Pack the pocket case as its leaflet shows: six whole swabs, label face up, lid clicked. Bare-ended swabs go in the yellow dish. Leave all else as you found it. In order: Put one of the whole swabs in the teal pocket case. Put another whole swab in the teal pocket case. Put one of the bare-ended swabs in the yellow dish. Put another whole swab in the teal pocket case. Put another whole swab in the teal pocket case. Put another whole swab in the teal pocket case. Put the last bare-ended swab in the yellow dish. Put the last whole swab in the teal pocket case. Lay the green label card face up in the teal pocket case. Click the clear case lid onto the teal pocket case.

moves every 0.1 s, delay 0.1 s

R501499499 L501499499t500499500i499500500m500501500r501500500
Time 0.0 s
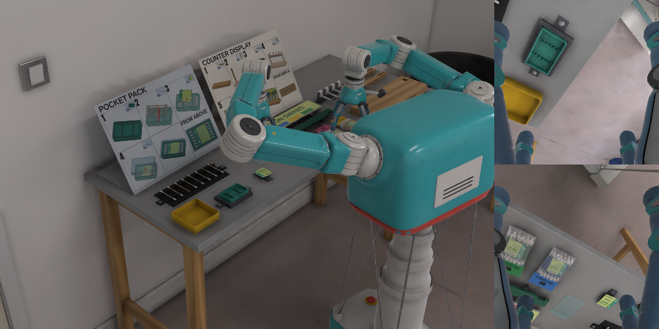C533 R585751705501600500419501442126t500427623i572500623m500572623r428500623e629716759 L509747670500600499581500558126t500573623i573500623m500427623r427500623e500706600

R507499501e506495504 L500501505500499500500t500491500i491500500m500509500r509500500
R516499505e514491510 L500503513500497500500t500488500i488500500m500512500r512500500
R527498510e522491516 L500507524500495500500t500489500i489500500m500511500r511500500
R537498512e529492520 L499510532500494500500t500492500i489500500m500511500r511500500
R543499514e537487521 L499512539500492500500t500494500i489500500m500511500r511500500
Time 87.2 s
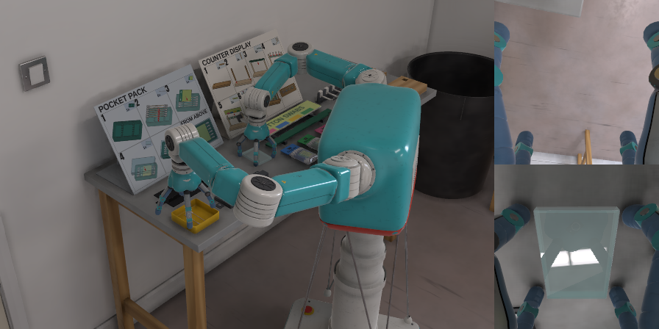C533 R510795725500600500600500494098t500444623i555500623m500555623r445500623e550732785 L462760598500600500597500523126t500572623i572500623m500427623r427500623e509713543

Rr499500500
hold
R501499500t500505500i496500500m500496500r504500500
Ri495500500m500495500r505500500
Ri495500500
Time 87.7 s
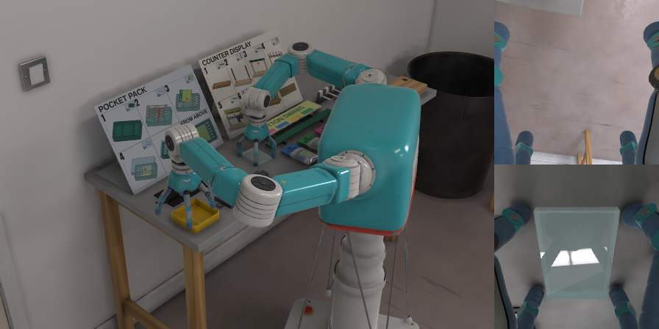C533 R510795725500600500600500494096t500445623i555500623m500555623r445500623e550733785 L462760598500600500597500523126t500572623i572500623m500427623r427500623e509713543

Rt500503500i495500500m500495500r505500500
Ri495500500m500495500r505500500
R500499500i495500500m500495500r506500500
Rt500497500i501500500m500495500
Rt500501500i496500500
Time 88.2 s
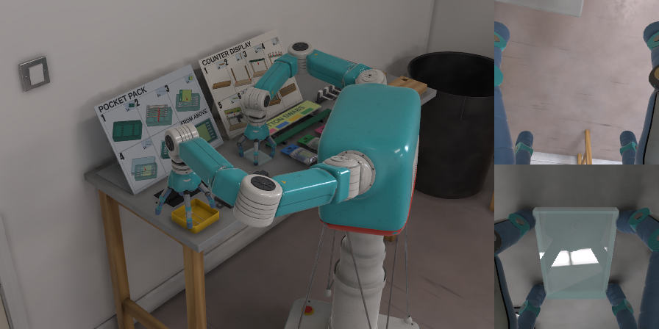C533 R510795725500600500600500494086t500449623i549500623m500549623r449500623e550732785 L462760598500600500597500523126t500572623i572500623m500427623r427500623e509713543

Rt500507500i488500500m500489500r511500500
Rt500513499i481500498m500482498r519500499
Ri482500497m500481497r520500498
hold
Ri484500498m500483498
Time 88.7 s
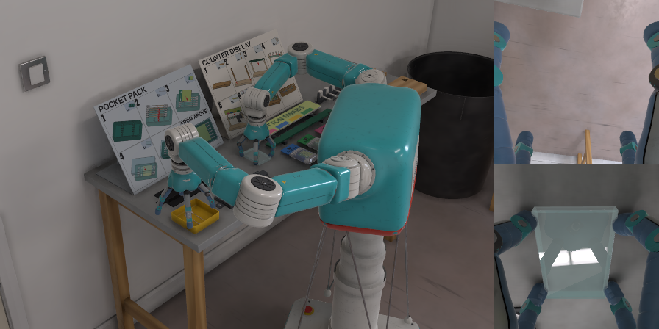C533 R510795725500600500600500494082t500451623i546500623m500546623r451500623e550732785 L462760598500600500597500523126t500572623i572500623m500427623r427500623e509713543

Rt500511499
hold
R501498500
R501491500
R501483500
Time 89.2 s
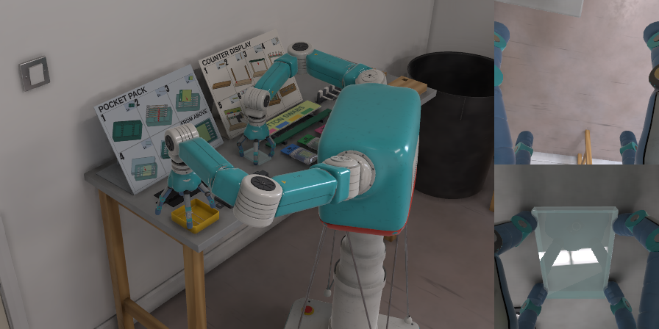C533 R510795725500600500600500494082t500451623i546500623m500546623r451500623e550732785 L462760598500600500597500523126t500572623i572500623m500427623r427500623e509713543

R500475498500501500500
R498470495500504500500
R495472485500511500500
R492478473500518500500
R489486462500526500500
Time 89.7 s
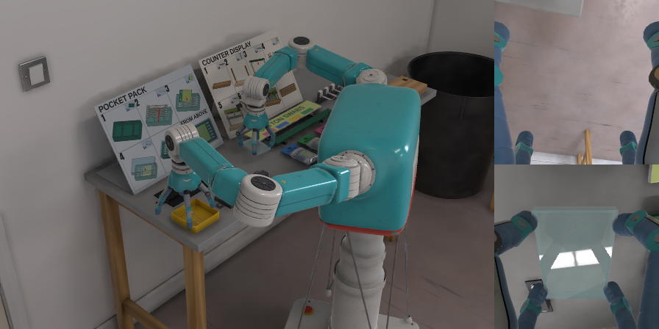C533 R508782721500600500598500483082t500451623i546500623m500546623r451500623e546725780 L462760598500600500597500523126t500572623i572500623m500427623r427500623e509713543

R487494454500532501500
R485497447501537501500
R484497443500540500500e472495450
R483496442500541501500m499483498e476495447
R484497443500540501500m499483498e480497445
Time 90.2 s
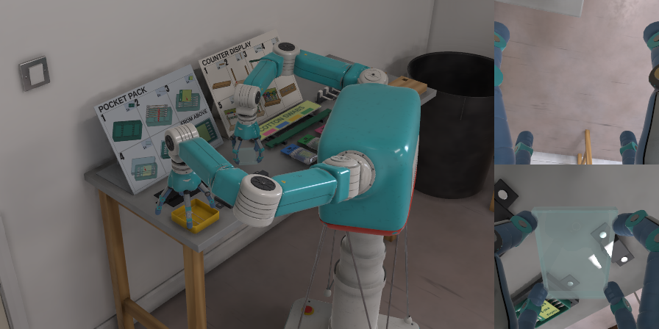C533 R501779697501600500573500432082t500451623i546500623m500546623r451500623e533724761 L462760598500600500597500523126t500572623i572500623m500427623r427500623e509713543

R485500446500537501500m499483498e485498446
R486504452500534501500m498483498
R489507461500528501500m498483498
R493509471500521501500i484501498m498483498r519501498
R496507484499512501500i484501498m498483498r519501498
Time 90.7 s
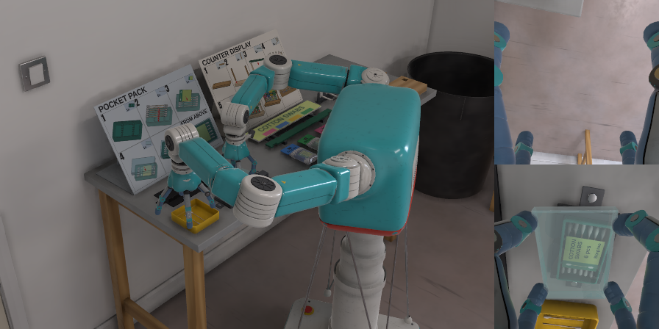C533 R493782668501600501512501401082t500451623i546500623m500546623r452500623e526724730 L462760598500600500597500523126t500572623i572500623m500427623r427500623e509713543

R499504494i484501498m498483498r519501498
Ri484501498m498483498r519501498
R500499500500500500500i484501498m498483498r519501498
R500499500i484501498m498483498r518501498
Ri484501498m498483498r518501498
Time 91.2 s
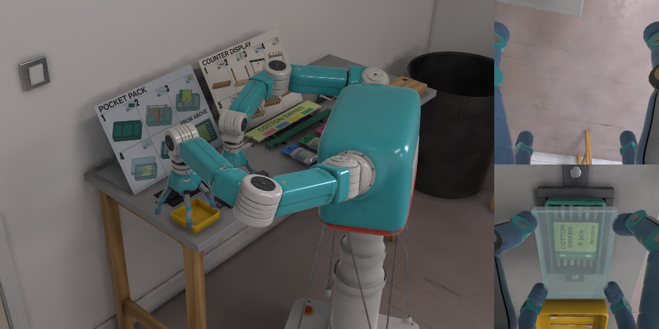C533 R491784665500600500505500400082t500451623i546500623m500546623r452500623e526725729 L462760598500600500597500523126t500572623i572500623m500427623r427500623e509713543

R501499500i484501498m498483498r519501498
R502503500i484501498m498483498r519501498
R502507500i484501498m498483498r519501498
R502509500i484501498m498483498r518501498
R502509499i484501498m498483498r518501498
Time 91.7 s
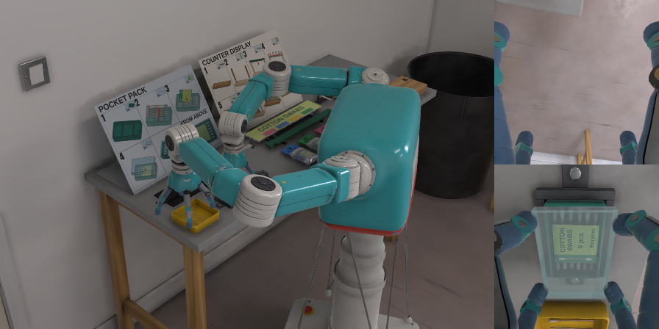C533 R492786665500600500505500400082t500451623i546500623m500546623r452500623e525727729 L462760598500600500597500523126t500572623i572500623m500427623r427500623e509713543

R501507499i484501498m498483498r518501498
R500505499i484501498m497483498r519501498
R501505500i484501498m497483498r519501498
R501505500i484501498m497483498r518501498
Ri484501498m497483497r518501498
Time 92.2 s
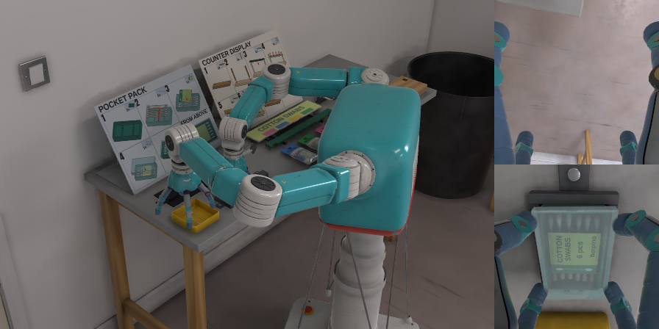C533 R492790665500600500505500400082t500451623i546500623m500546623r452500623e525728729 L462760598500600500597500523126t500572623i572500623m500427623r427500623e509713543

R501504500i484501498m497483498r518501499
Ri484501498m497483498r518501499
Ri484501498m497483498r518501499
Ri484501498m497483498r518501499
Ri484501498m497483498r518501499
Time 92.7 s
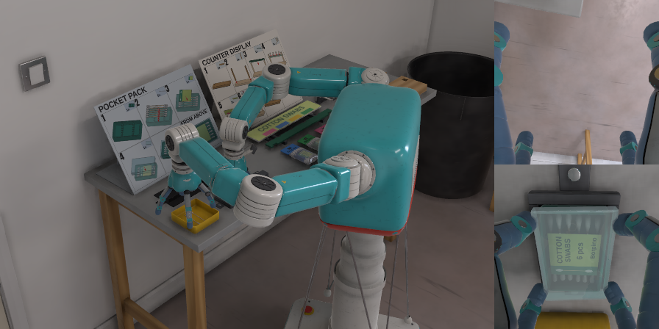C533 R492790665499600500505500400081t500451623i546500623m500546623r452500623e525728729 L462760598500600500597500523126t500572623i572500623m500427623r427500623e509713543

Ri484501498m497483498r518501499
R501501500i484501498m497483498r518501499
R501499500i484501498m497483498r518501499
R501497500i484501498m497483498r518501498
R501495501i484501498m497483498r518501498
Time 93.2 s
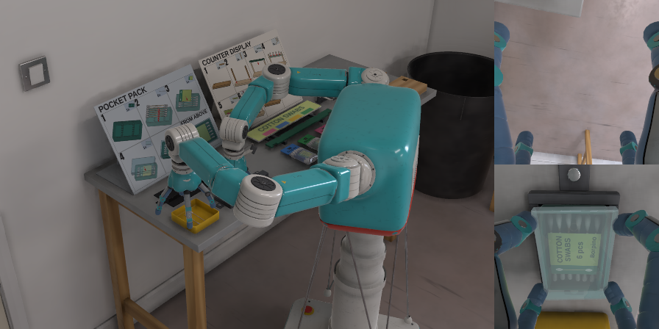C533 R492790665499600500505500400081t500451623i546500623m500546623r452500623e525728729 L462760598500600500597500523126t500572623i572500623m500427623r427500623e509713543

R500495501i484501498m497483498r518501498
R499497500i484502498m497483498r518502498
R500501499i484502498m497483498r518502498
R501503499i484502498m497483498r518502498
R501504500i484502498m497483498r518502498
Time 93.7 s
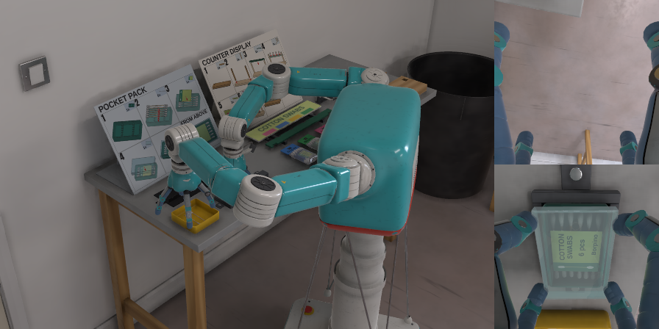C533 R491789665500600500505500400081t500451623i546500623m500546623r452500623e525728729 L462760598500600500597500523126t500572623i572500623m500427623r427500623e509713543

R501504500i484502498m497483498r518502498
R501503500i484502498m497483498r518502498
Ri484502498m497482497r518502498
R501500500i484502498m497483497r518502498
Ri484502498m497483497r518502498
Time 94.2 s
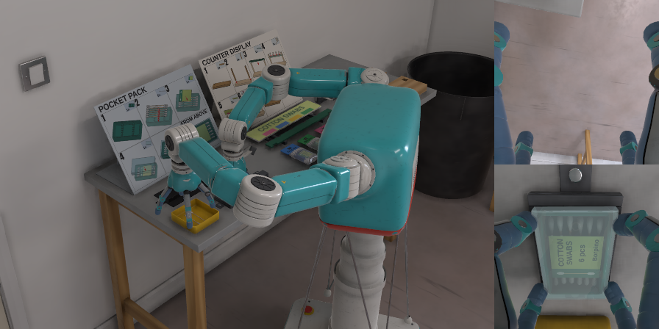C533 R491791665500600500505500400081t500451623i546500623m500546623r452500623e525729729 L462760598500600500597500523126t500572623i572500623m500427623r427500623e509713543

Rt500510500i485502498m497483498r518502498
Ri485502498m497483498r518502498
Rt500513499i480502497m496479497r523502497
R501501500t500522497i469502492m496468492r534502492
R501502500t500523496i467502491m496466491r536502491
R501504500t500523496i467502491m496466491r536502491
R501506500i467502491m496466491r536502491
R501508500i467502491m496466490r535502491
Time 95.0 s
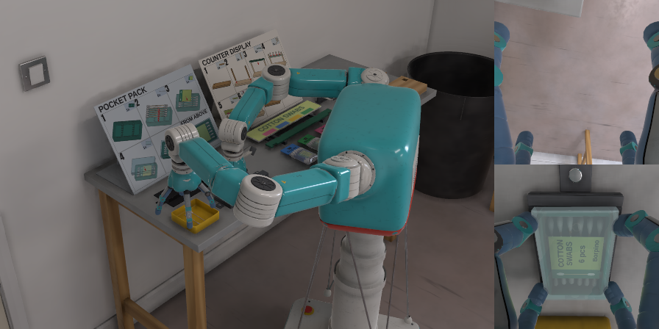C533 R491791665500600500505500400080t500452623i545500623m500545623r452500623e525729729 L462760598500600500597500523126t500572623i572500623m500427623r427500623e509713543

R501509500i467502491m496466491r535502491
R501510500i467502491m496467491r535502491
hold
R501510500
hold
R501508500
R501505500
R501501500
R501498500
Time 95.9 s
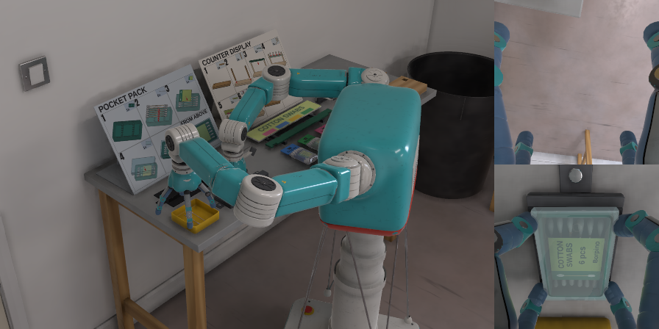C533 R491792665500600500505500400080t500452623i545500622m500545622r452500623e525730729 L462760598500600500597500523126t500572623i572500623m500427623r427500623e509713543

R501496500
R501494500
R500494499
hold
R501498500
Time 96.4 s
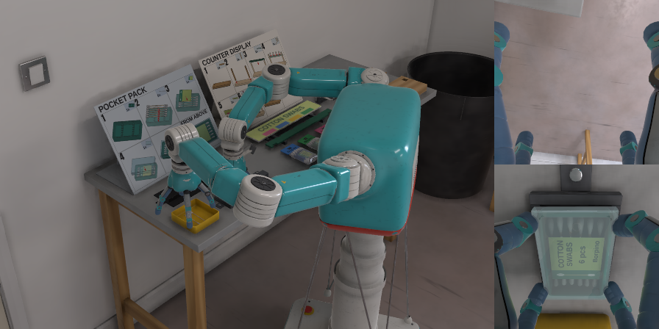C533 R491790665500600500505500400080t500452623i545500623m500545623r452500623e525729728 L462760598500600500597500523126t500572623i572500623m500427623r427500623e509713543

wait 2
R501500500
R501502500
R501503500
R501504500t500517498i474500495m500474495r527500496
Rt500506500i491500500m500491500r509500500
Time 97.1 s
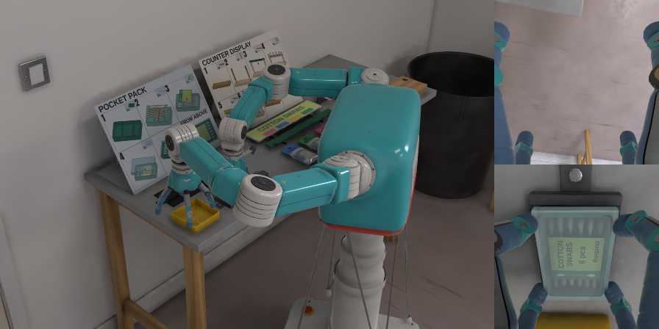C533 R491790665500600500505500400080t500452623i545500623m500545622r452500623e525729729 L462760598500600500597500523126t500572623i572500623m500427623r427500623e509713543

R501504500t500499500i501500500m500501500r499500500
Rt500498500i502500500m500502500r498500500
Rt500497500i503500500m500503500r498500500
Rt500496500i503500500m500503500r497500500
Rt500496500i506500500m500506500r496500500
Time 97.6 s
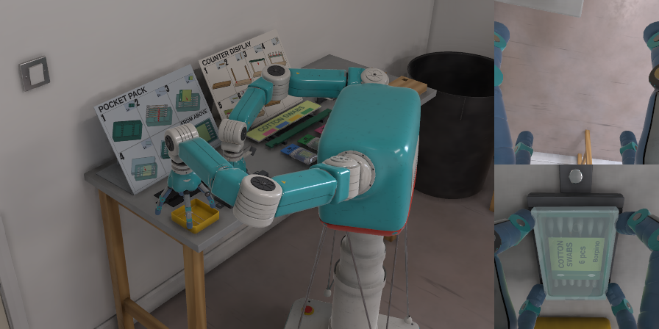C533 R491792665500600500505500400086t500449623i548500623m500548623r450500623e525729729 L462760598500600500597500523126t500572623i572500623m500427623r427500623e509713543

Ri506500500m500506500
Rt500501500i503500500m500503500r499500500
hold
R500497499t500498500i503500500m500503500r497500500
R500490499t500489500i511500500m500511500r489500500
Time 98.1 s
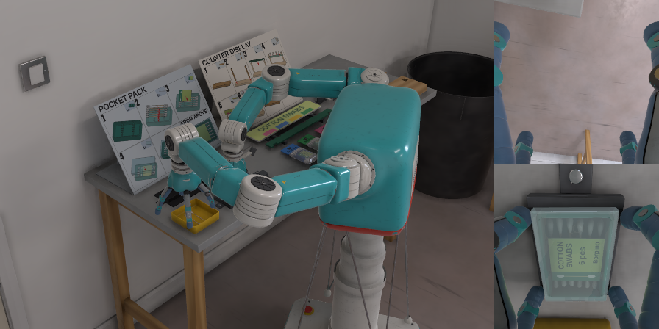C533 R492792665500600500505500400094t500447623i553500623m500554623r446500623e525729729 L462760598500600500597500523126t500572623i572500623m500427623r427500623e509713543

R501481500t500484500i519500500m500519500r481500500
R504472503t500487500m500516500
R508465505
R518461512t500495500i503500500
R527461518
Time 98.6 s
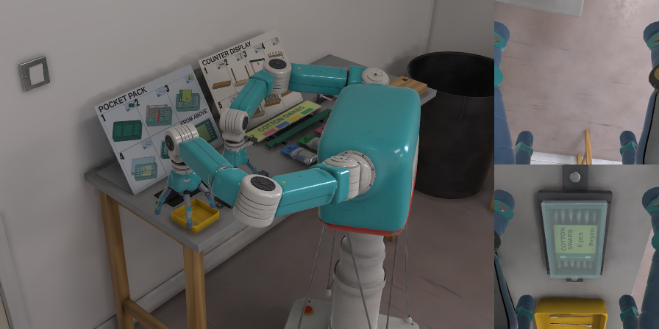C533 R494779667500600500505500400126t500430623i572500623m500573623r427500623e526720733 L462760598500600500597500523126t500572623i572500623m500427623r427500623e509713543

R535465523
R538471524
R537476524
R533479521
R523485514
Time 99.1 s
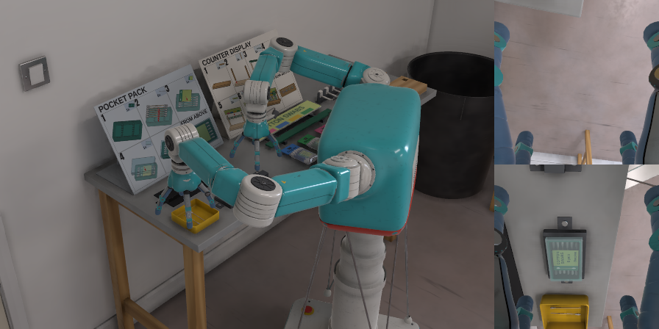C533 R511764678500600500505500400126t500427623i573500623m500573623r427500623e531712748 L462760598500600500597500523126t500572623i572500623m500427623r427500623e509713543

R513491508
R506495503
R502498501500501500500
R501499500
hold
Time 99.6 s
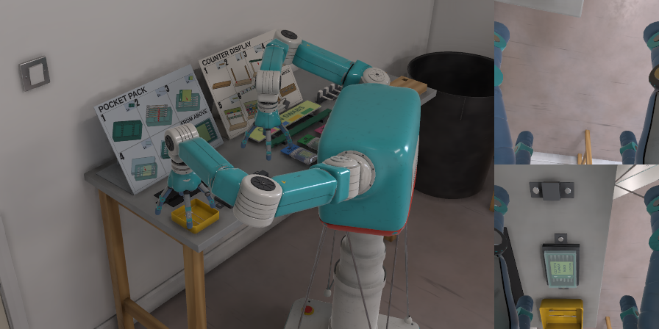C533 R518760682500600500505500400126t500427623i573500623m500573623r427500623e533709753 L462760598500600500597500523126t500572623i572500623m500427623r427500623e509713543

hold
hold
hold
hold
hold
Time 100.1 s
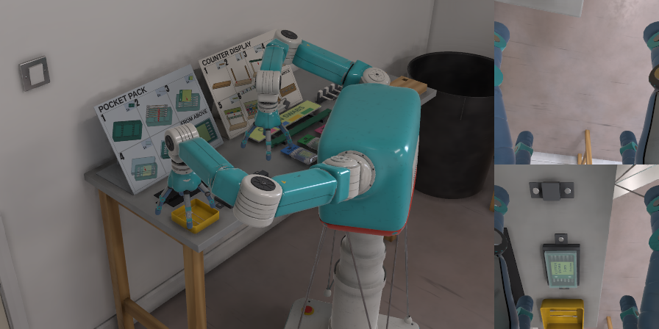C533 R518760682500600500504500400126t500427623i573500623m500573623r427500623e533709753 L462760598500600500597500523126t500572623i572500623m500427623r427500623e509713543

hold
hold
hold
hold
hold
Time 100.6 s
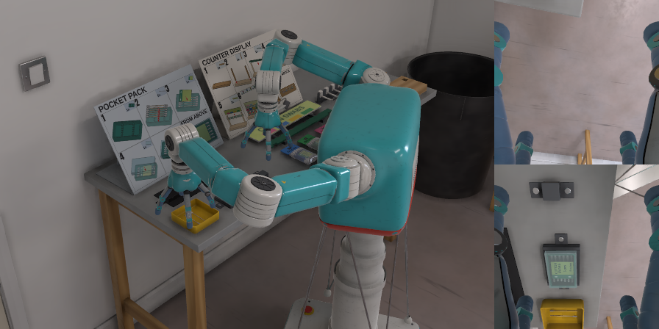C533 R518760682500600500504500400126t500427623i573500623m500573623r427500623e533709753 L462760598500600500597500523126t500572623i572500623m500427623r427500623e509713543

hold
hold
hold
hold
hold
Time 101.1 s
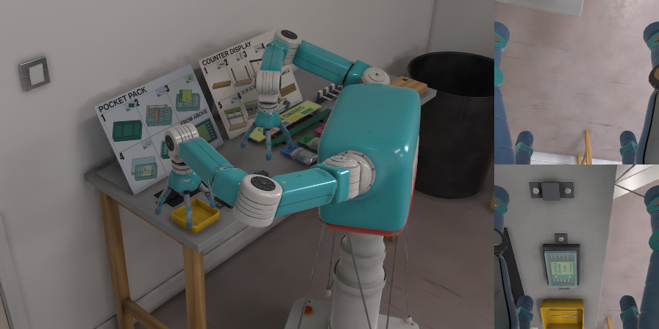C533 R518760682500600500504500400126t500427623i573500623m500573623r427500623e533709753 L462760598500600500597500523126t500572623i572500623m500427623r427500623e509713543

done
